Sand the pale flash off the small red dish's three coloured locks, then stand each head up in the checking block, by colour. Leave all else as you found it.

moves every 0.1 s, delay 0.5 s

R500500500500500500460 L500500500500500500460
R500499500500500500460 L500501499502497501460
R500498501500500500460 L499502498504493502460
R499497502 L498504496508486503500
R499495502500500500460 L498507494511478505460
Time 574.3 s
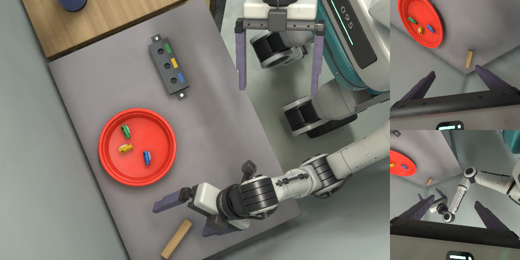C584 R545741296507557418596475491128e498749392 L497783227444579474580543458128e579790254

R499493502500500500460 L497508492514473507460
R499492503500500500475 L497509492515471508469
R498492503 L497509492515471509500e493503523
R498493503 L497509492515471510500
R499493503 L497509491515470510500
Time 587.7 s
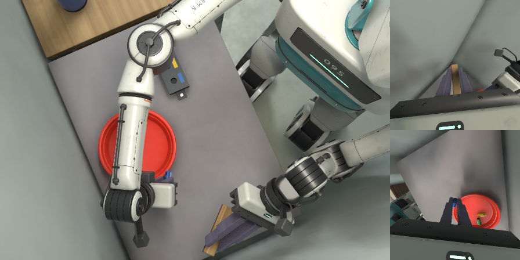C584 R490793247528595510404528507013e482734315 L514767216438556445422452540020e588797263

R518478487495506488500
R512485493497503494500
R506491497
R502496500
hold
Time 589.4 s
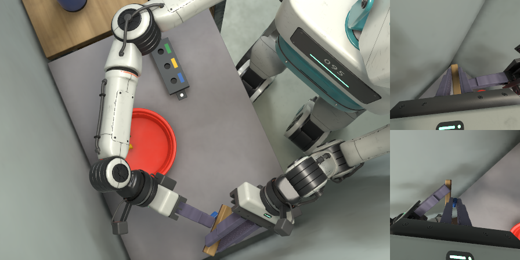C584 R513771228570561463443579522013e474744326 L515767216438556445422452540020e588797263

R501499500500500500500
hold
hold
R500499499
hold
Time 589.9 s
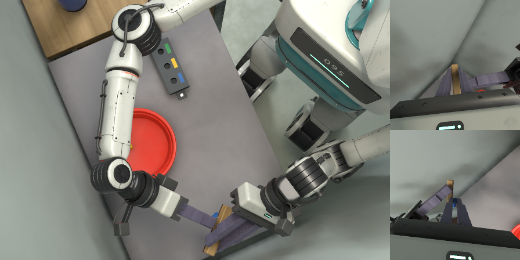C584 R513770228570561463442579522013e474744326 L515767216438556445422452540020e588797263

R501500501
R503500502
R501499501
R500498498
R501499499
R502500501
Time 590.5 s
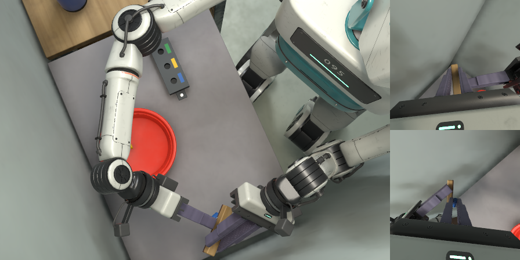C584 R513770228570562464442578522013e474744326 L515767216438556445422452540020e588797263

R501499501
R499498499
R501499500
R503500501
R501499500
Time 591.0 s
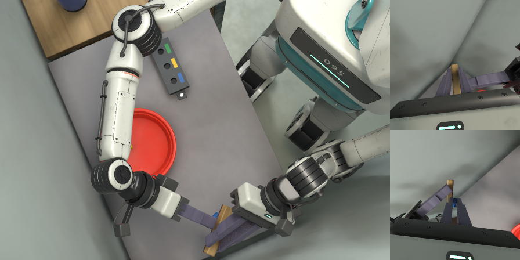C584 R514770228570562464442578522013e474744326 L515767216438556445422452540020e588797263

R499498498
R501499500
R503500502
R501499501
R499498498
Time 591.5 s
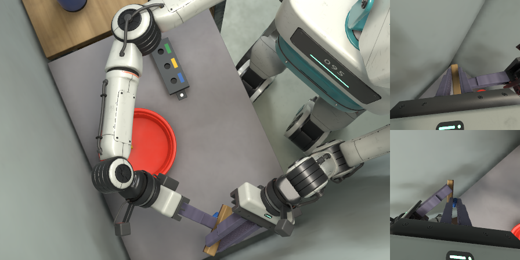C584 R514770228569562463442578522013e474744326 L515767216438556445422452540020e588797263

R501499499
R503500501
R501499501
R499498499
R501499499
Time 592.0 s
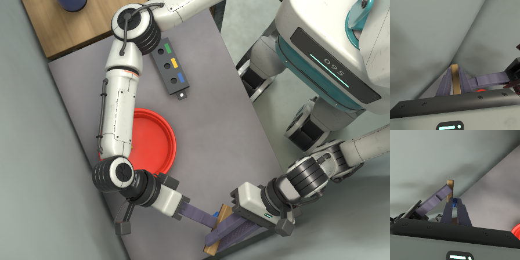C584 R514770228569562463442578522013e474744326 L515767217438556445422452540020e588797263

R503500501
R501499501
R499498499
R501499499
R503500501e498498503
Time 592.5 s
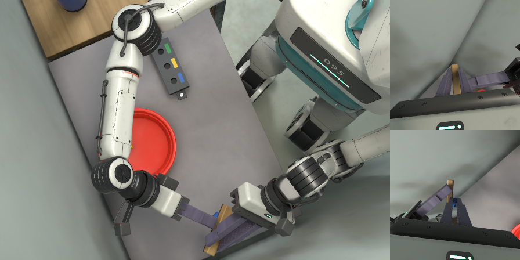C584 R514770228570562464442578522013e474744326 L515767216438556445422452540020e588797263

R501499501
R499498499
R501499499
R503499501
R501498501
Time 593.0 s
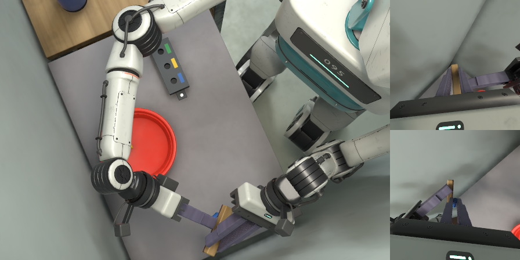C584 R514770228570562464442578522013e475744326 L515767216438556445422452540020e588797263

R499498499
R501499499
R503500501
R501499501
R499498499
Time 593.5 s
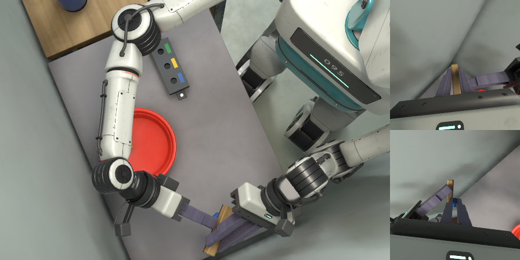C584 R514770228569562463442578522013e474743326 L515767216438556445422452540020e588797263

R501499499
R503499501
R502499501
R500498499
R501499499
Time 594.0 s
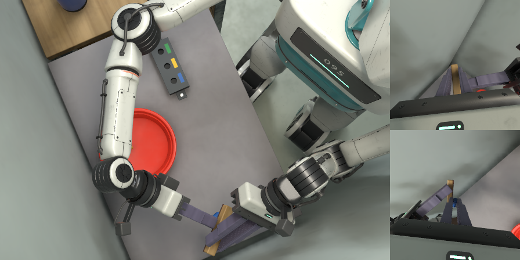C584 R514770228569562463442578522013e474743326 L515766217438556445422452540020e588797263

R503499501
R501499500
R500498499
R501499500
R503499501
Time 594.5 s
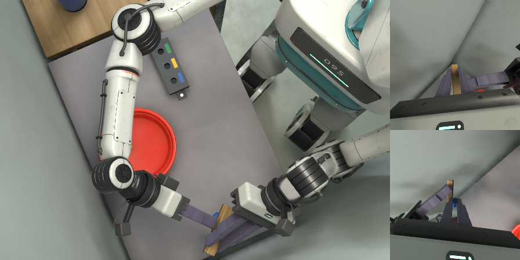C584 R514769228570562464442578522013e474743326 L515766216438556445422452540020e588797263

R501498500
R499498498
R496503498
R493508498
R490513500
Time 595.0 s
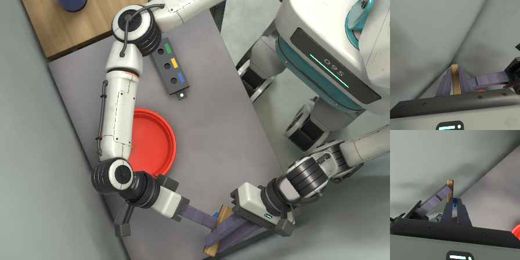C584 R514770228569562464442578522013e474743326 L515767216438556445422452540020e588797263

R491515501
R494511502
R496505501
R498502500
hold
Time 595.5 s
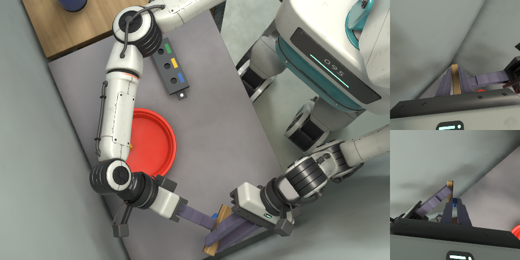C584 R512771228570561464442579522013e475744325 L514767216438556445422452540020e588797263

hold
hold
R503497501
R505493501
R507490501
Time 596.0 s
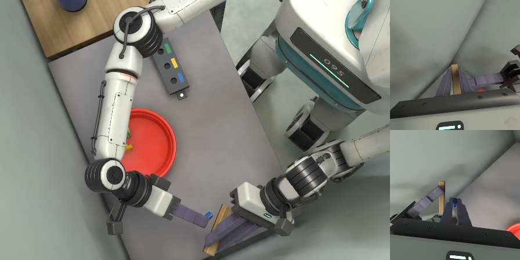C584 R509775228570561463442579522013e475746326 L515767216438556445422452540020e588797263

R508488501500501500500
R506490500e498493502
R504493500
R503497500
hold
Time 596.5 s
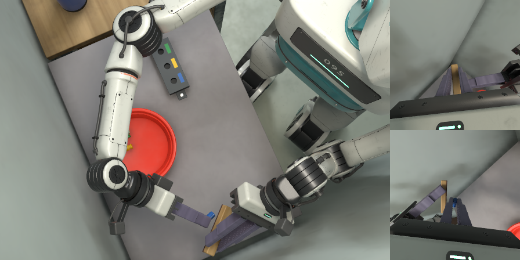C584 R511773228570562463442579522013e475746326 L515767216438556445422452540020e588797263

R501498500
hold
hold
hold
R504500506
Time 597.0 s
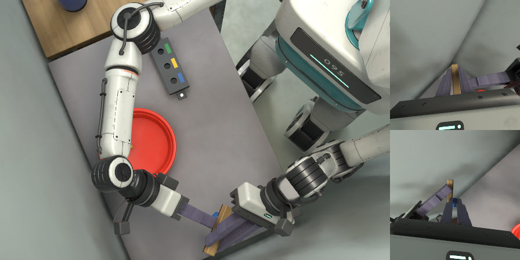C584 R513770228569562463442578523013e474743327 L515767216438556445422452540020e588797263

R507501510
R503500502
R498499492
R499500497
R503500507
R501499503
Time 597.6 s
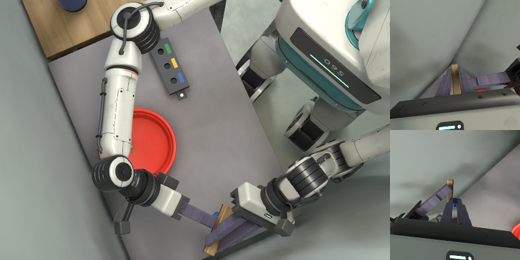C584 R514770229569562463442578523013e473744328 L515767217438556445422452540020e588797263

R497499493
R500500497
R503500507
R501499503
R497499493
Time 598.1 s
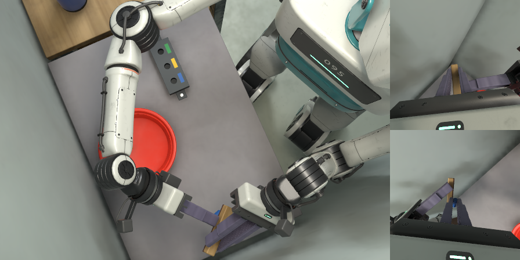C584 R515770230569562463442578523013e473744329 L515767217438556445422452540020e588797263

R500500498
R504500507
R501499503e498497503
R497499493
R500500497
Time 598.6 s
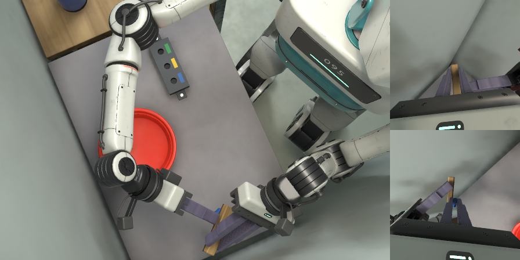C584 R515770230569562463442579522013e473745328 L515767217438556445422452540020e588797263

R504500507
R501499503
R496499492
R493504490
R492508496
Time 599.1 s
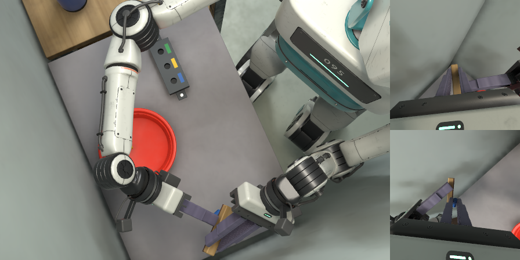C584 R514770229570562463442579522013e474744327 L515767216438556445422452540020e588797263

R491513501
R491514502
R494511501
R497506500
R499502500
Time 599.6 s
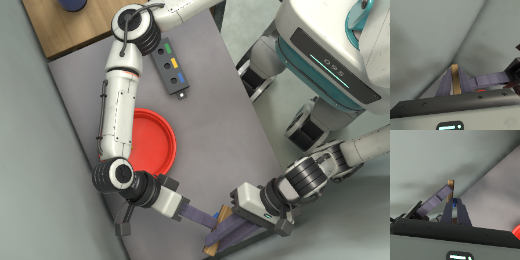C584 R514770228570561463442579522013e474744326 L515767216438556445422452540020e588797263

hold
hold
R498502508497500502500
R496505519494499505500
R492508532489499508500
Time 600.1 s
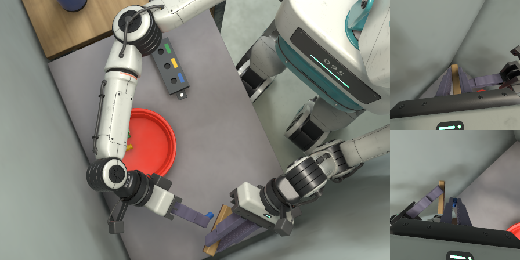C584 R510776228570561463443579522013e474746326 L514767216438556445422452540020e588797263

R490510543485499511500e481509564
R490512551484498512500e486508574
R490513554484498513500e494506576
R490513554483498514500
R489512554483498515500
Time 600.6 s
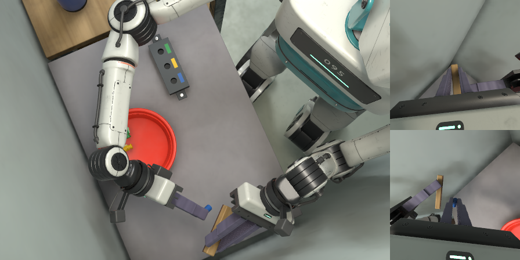C584 R509777233566563459438577517013e472748332 L514767216438556445422452540020e588797263

R489512554484498515500
R489513554485498515500
R490512552486498515500
R490511550486499514500
R490511547487499514500e534459546
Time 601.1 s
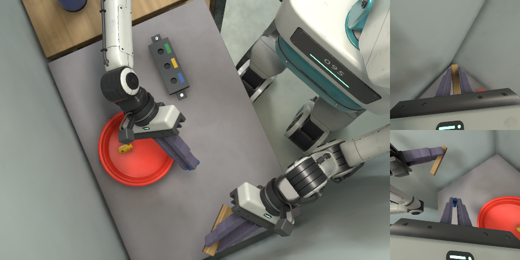C584 R502784261551561440420560493013e466752372 L514767216438556445422452540020e588797263

R489510545488499515500e536470538
R489510543489500514500e538482535
R490512543489500513500e538494530
R493516538490499512500e533503524
R496520525493499509500e520511514
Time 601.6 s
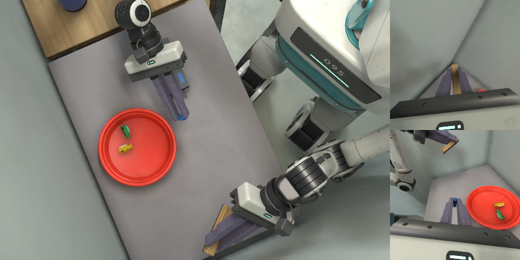C584 R497790287538554425409535479013e480739411 L514767216438556445422452540020e588797263

R498522513497499505500e508513507
R499518505e500512501
R501512501
hold
R500501500
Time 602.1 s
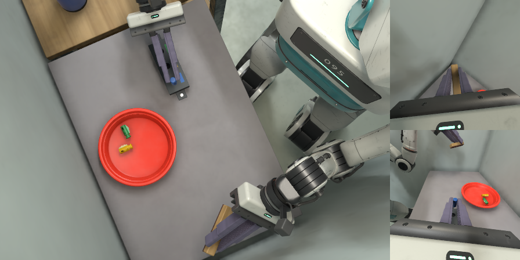C584 R491796311525544414403506475013e499730429 L515767216438556445422452540020e588797263

hold
hold
R500500500501500500500
R500501499503500501500
R501502498504500501500
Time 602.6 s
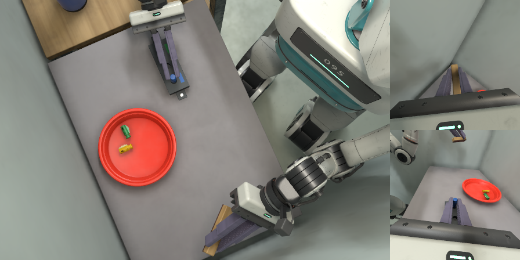C584 R490804314524543413403501474013e501735430 L515767216438556445422452540020e588797263

R500504498e498503499
R500506500e500507500
R500506501e501505502
R500505501e500504500
R500505500e499505501
R500505500e499504500
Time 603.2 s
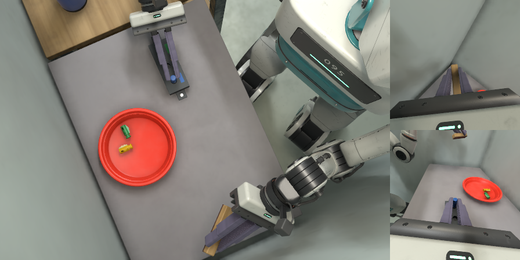C584 R490805313524546415403501474013e500734430 L515767216438556445422452540020e588797263

R500505500e498503500
R500505500e499503499
R500504500
hold
hold
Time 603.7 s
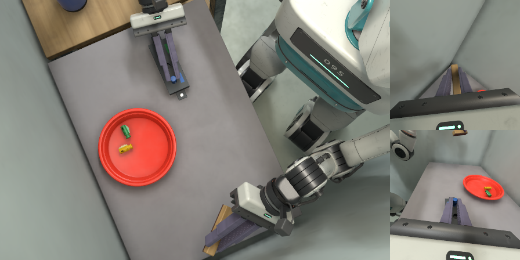C584 R490808313524546415403501474013e500737430 L515767216438556445422452540020e588797263

R500500500500500500515
hold
hold
hold
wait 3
R500496500
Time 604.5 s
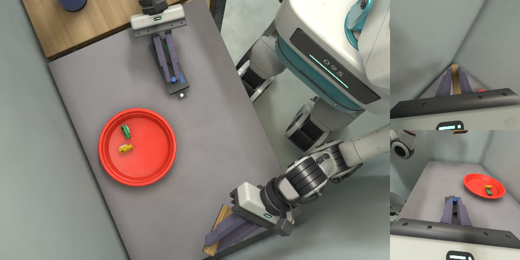C584 R490810313523547415403501474013e499738430 L514767216438556445422452540020e587797263

R499491502
R499485504501499500500
R499480505503498499500
R500483503508494499500
R500491501514488498500
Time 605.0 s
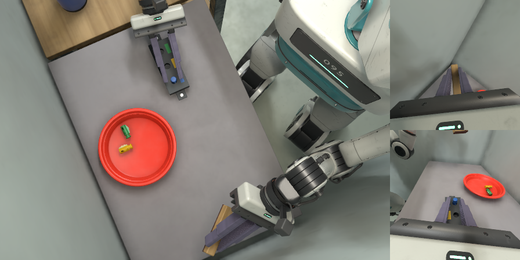C584 R490810313523547415403501474028e500738430 L515767216438556445422452540020e587797263

R500499499518483496500
R499504498521481496500
R495505497524481498500
R488505496526482500500e454516450
R482505495528484503500e455512440
